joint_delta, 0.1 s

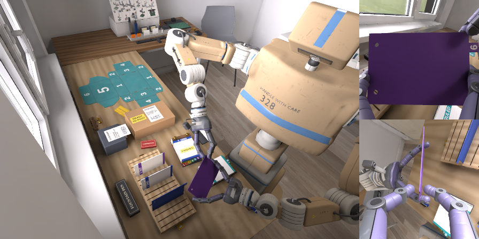R joints 108 47 -105 121 -37 -2 -102, 436 -107 250, 34 63 -70, 6 -75 -65, 14, tips 0 -16 146, 0 15 147. L joints 47 16 -49 77 -42 7 145, 482 -64 178, 22 -95 -23, -91 -29 29, 126, tips 0 79 143, 0 -81 141. Torso joints 426. Base. Camera 861 111 914, -52 -45 -72, -70 71 7

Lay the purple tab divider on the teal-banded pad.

R525518498518461495515493t500504499i500492497 L507506488514481487498500t500470508i500548509 B500500500
